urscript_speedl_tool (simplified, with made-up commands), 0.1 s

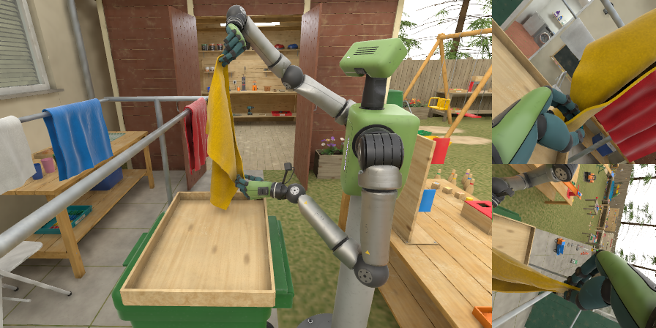R -77 -14 930, -61 66 -43, 66 13 -74, 0, tips 16 35 126, 25 49 125, 4 52 126, -10 43 56, -22 42 50. L -18 421 945, -54 -1 84, 84 1 54, 16, tips 15 -30 124, 24 -62 125, 6 -61 125, -10 -40 67, -21 -39 60. Camera 1473, 0 36 93, 100 1 0

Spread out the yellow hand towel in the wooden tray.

right: speedl(in_tool([0.000, 0.000, 0.000, 0.00, 0.00, 0.00]), a=5)
right: rq_move(255)
right: set_thumb([0.000, 0.000, 0.000])
right: set_index([0.000, 0.000, 0.000])
right: set_middle([0.000, 0.000, 0.000])
right: set_ring([0.000, 0.000, 0.000])
right: set_little([0.000, 0.000, 0.000])
left: speedl(in_tool([-0.002, -0.010, 0.002, 0.14, -0.01, 0.01]), a=5)
left: rq_move(232)
left: set_thumb([0.000, -0.013, 0.000])
left: set_index([0.000, 0.015, 0.000])
left: set_middle([0.000, 0.010, 0.000])
left: set_ring([0.000, 0.000, 0.000])
left: set_little([0.000, 0.000, 0.000])
